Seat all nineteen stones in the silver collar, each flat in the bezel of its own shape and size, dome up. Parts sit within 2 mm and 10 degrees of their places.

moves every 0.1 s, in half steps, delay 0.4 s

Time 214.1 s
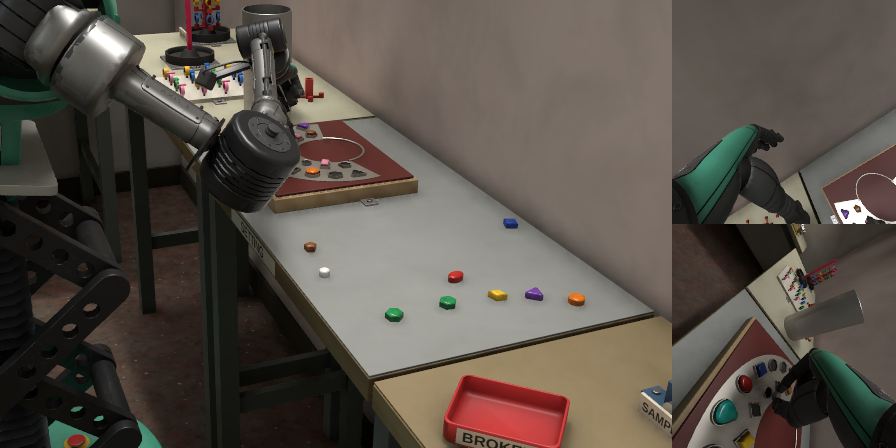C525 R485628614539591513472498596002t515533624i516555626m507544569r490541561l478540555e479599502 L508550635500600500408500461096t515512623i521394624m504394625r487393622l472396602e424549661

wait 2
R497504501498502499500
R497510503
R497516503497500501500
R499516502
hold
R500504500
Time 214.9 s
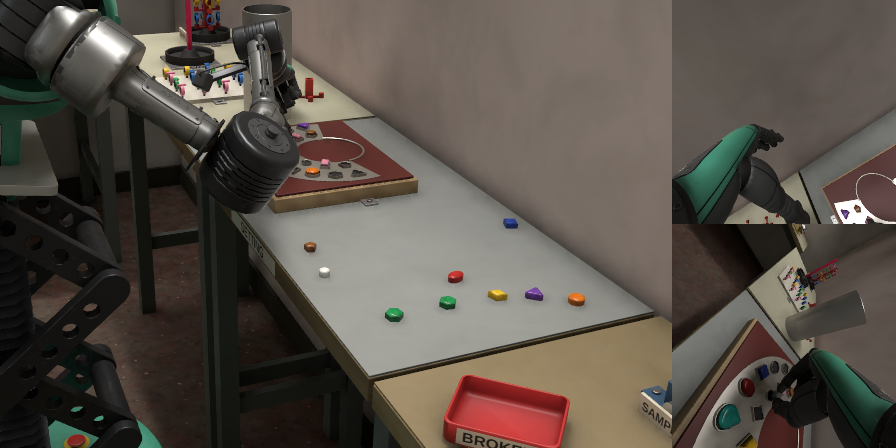C525 R484629614539591512473499596002t515533624i516555626m507544569r490541561l478540555e479599503 L508550635500600500408500461096t515512623i521394624m504394625r487393622l472396602e424549661

hold
hold
Rt501503499i501497499m500500499
R500502500t500501500i500499500m500500499
Rt500499500i500501500m500500501
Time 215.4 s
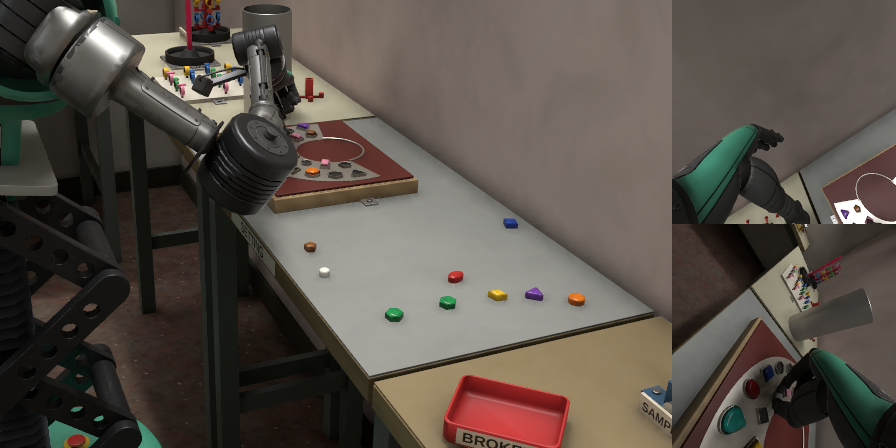C525 R483631614538592511473500596002t515532624i516555626m507544569r490541561l478540555e479600504 L508550635500600500408500461096t515512623i521394624m504394625r488393622l472396602e424549661

Rt500499500i500501500m500500501
Rt500498500i499502500
R501496498t500497500i499503500
R506480491500502500500t500494500i499508500r500500501l500500501
R514464480499506502500t501491500i499512499m500500502r500500502l500500502e512480485
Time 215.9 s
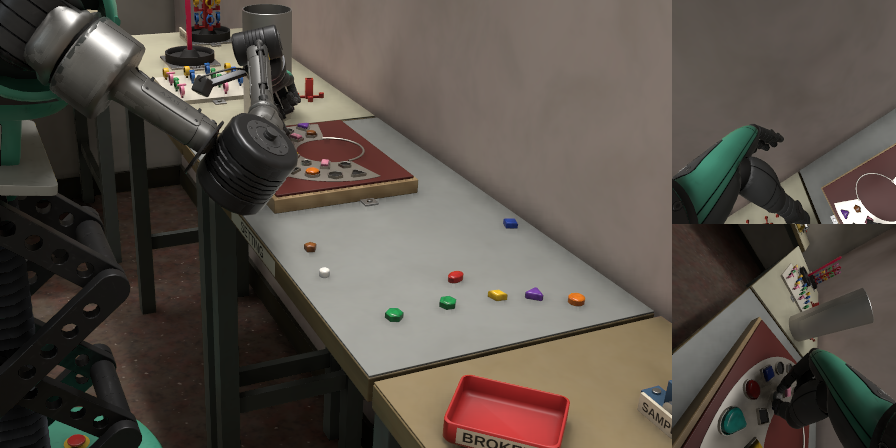C525 R483631614538592511473500596003t514531624i516555626m507544569r490541561l478540555e479600504 L508550635500600500408500461096t515512623i521394624m504394625r487393622l472396602e424549661

R532460452500516504500t501495500m500499503r500499503l501499503
R549466425500524506500t501499500i500506500m500499503r500500502
R558480407498528510500t500502500m500500502r500500502l500499502
R562490402498528510500m500501502r500500502
R564498403498528510500l500500501
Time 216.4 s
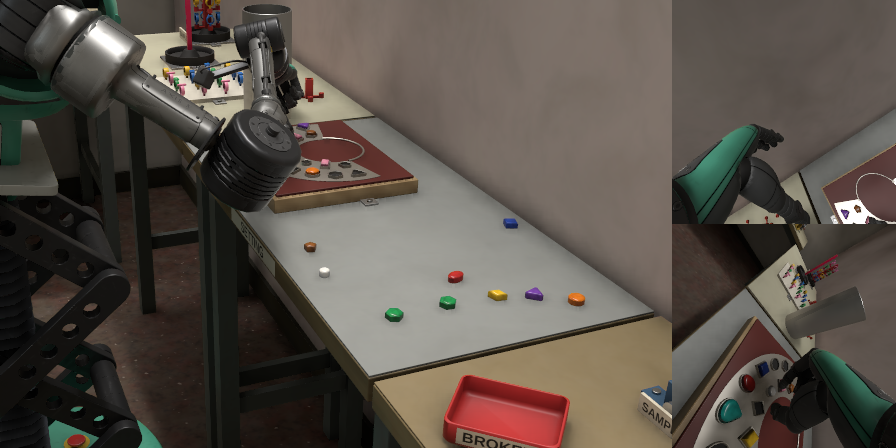C525 R485627612538592510475500597015t515524624i515565625m507544570r490541563l478540557e480599502 L508550635500600500408500461096t515512623i521394624m504394625r488393622l472396602e424549661

R564500403500528511500
R562502402500530511500
R562504402500530511500
R562506402501530509500
R564506403503528510500
